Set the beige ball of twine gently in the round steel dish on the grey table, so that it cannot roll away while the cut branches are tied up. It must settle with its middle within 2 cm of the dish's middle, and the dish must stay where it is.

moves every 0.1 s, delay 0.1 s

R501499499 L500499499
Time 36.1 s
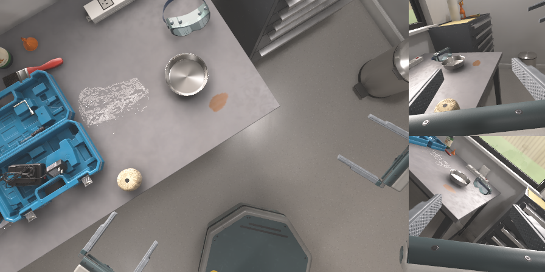C585 R606712269418518554543457580128e680755171 L455712205556513582582502443128e458749092

L497505503497496501500
L492514510493490502500
L488522516489485503500
L485526519487482503500
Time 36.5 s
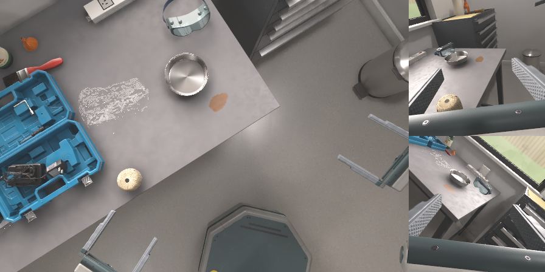C585 R606712269418518554543457580128e680755171 L453715207551518584586501448128e458748091

L484528520486481503500
L484528520485480504500e491487493
L485529520485480504500
L485528520485480504500
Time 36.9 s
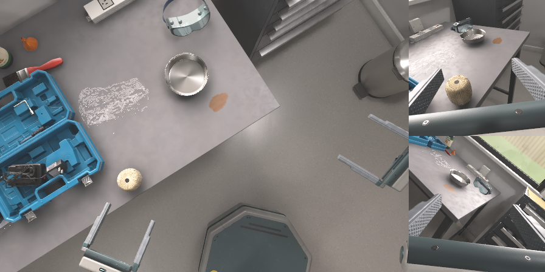C585 R606712269418518554543457580128e680755171 L448725214531534589595497468128e457744087

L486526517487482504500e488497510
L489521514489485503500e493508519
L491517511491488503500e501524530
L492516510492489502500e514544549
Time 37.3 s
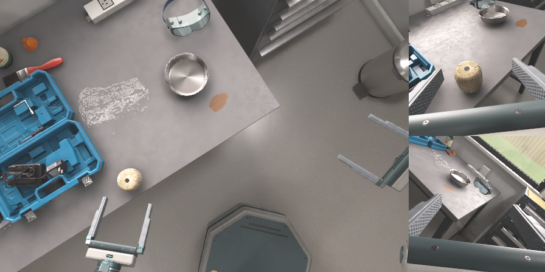C585 R606712269418518554543457580128e680755171 L443733220512548587599497488128e453743089

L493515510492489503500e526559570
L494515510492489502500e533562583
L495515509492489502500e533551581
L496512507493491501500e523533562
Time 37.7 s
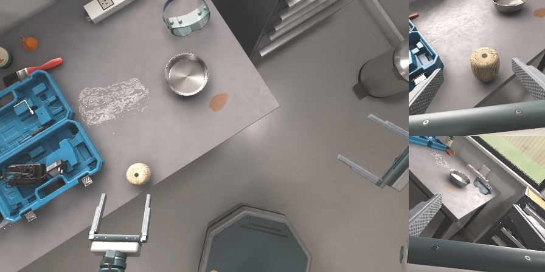C585 R606712269418518554543458580128e680755171 L441739224500555583600499500128e460760109

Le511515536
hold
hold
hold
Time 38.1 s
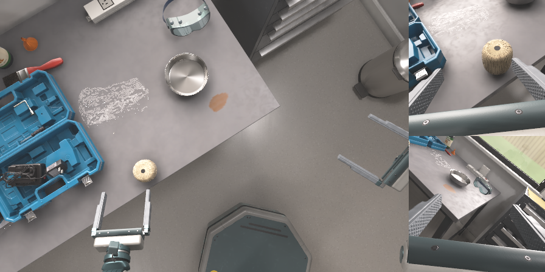C585 R606712269418518554543458580128e680755171 L440741225494559580600500507128e466768124

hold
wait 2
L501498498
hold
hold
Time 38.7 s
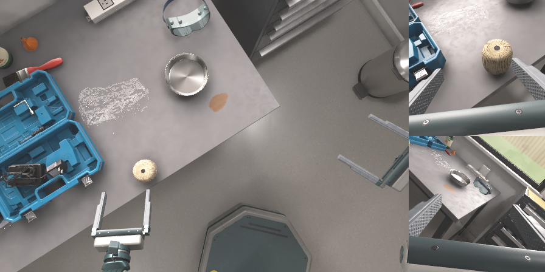C585 R606712269418518554543458580128e680755171 L440741225495560580600500507128e466768124

hold
L502499500500501500500
L508501507500503500500
L515503516500506500500
L522508526500509500500
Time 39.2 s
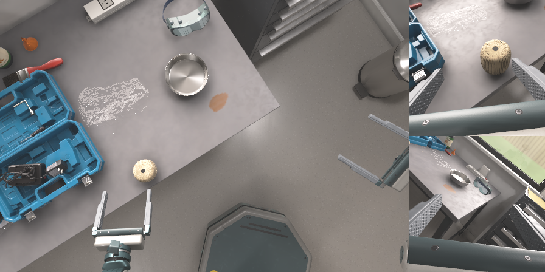C585 R606712269418518554543457580128e680755171 L442742226496560580600500505128e465768124

L525513532500511500490
L524521534500512500500
L519528533500512500479
L515530529500512500500
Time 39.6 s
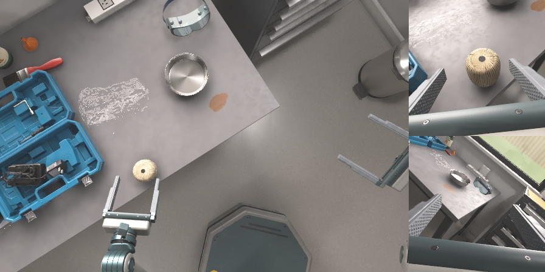C585 R606712269418518554543458580128e680755171 L449747237506560580600500493106e466769130

L511529524500510500488
L507524518500508500500
L505518513500506500500
L503510508
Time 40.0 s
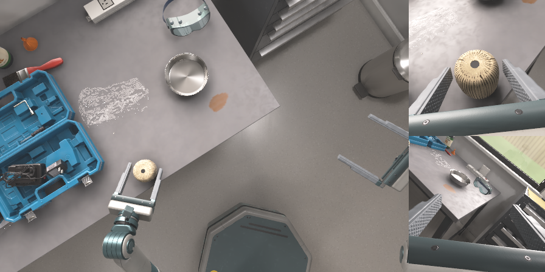C585 R606712269418518554543458580128e680755171 L452756246515560578598500481094e468771133

hold
hold
L501499499501500500460
L501499499501500500460
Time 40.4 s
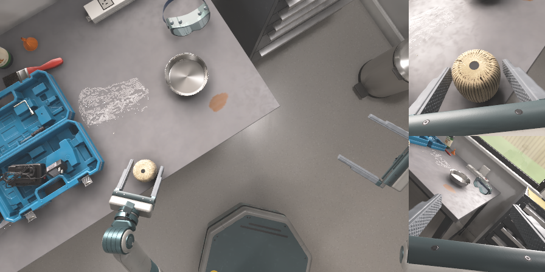C585 R606712269418518554543457580128e680755171 L453758247517560578598500479094e468771134

L501499499500500500460
L500499499500500500490
L500499499500500500490
L500499499500500500490
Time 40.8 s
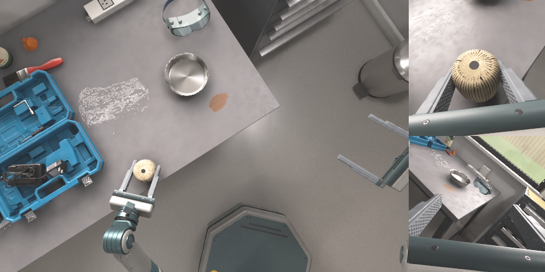C585 R606712269418518554543458580128e680755171 L453758247517560578598500479071e468771134

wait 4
L501487500
L502474503
L506459513
L511453524500499500500
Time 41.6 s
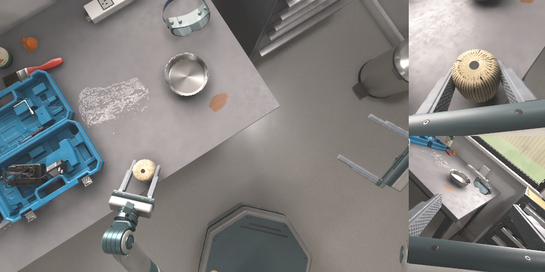C585 R606712269418518554543457580128e680755171 L453755248517560578598500479071e466770136

L517457539500498500500
L521467551501497500500e500494573
L525480559501496500500e518500576
L527489562501496500500e537504579
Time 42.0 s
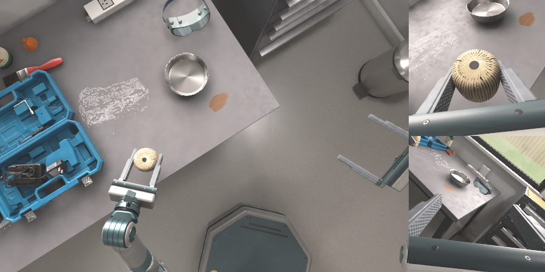C585 R606712269418518554543457580128e680755171 L457742259515560578598500481071e459766153

L528494563501496500500e548504576
L528496564501496500500e562502577
L528497564501496500500e573498576
L529498564500496500500e574492570
